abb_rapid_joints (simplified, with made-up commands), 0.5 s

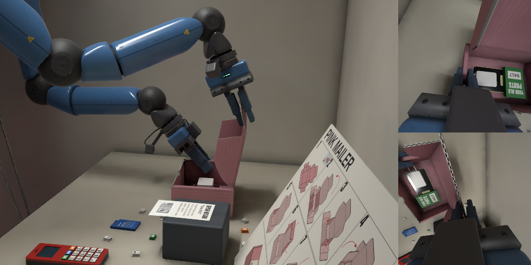R joints -21 40 71 -10 -89 -67, 703 -16 1014, 41 -3 -91, 91 -6 41, 14. L joints -13 6 88 -7 -53 11, 614 118 854, 67 -5 -74, -7 -100 0, 13. Torso joints 724. Base. Camera 663 -1057 1233, -6 97 -24, 100 7 3
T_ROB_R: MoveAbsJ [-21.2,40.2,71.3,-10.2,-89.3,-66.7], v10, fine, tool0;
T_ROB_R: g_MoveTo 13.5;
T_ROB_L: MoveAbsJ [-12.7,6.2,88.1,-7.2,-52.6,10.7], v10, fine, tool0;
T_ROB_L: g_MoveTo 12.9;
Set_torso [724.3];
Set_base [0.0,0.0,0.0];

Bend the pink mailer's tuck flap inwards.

T_ROB_R: MoveAbsJ [-24.6,25.7,80.3,-25.9,-57.0,-58.8], v150, fine, tool0;
T_ROB_R: g_MoveTo 12.0;
T_ROB_L: MoveAbsJ [-12.7,6.4,86.8,-6.8,-51.8,10.2], v20, fine, tool0;
T_ROB_L: g_MoveTo 6.7;
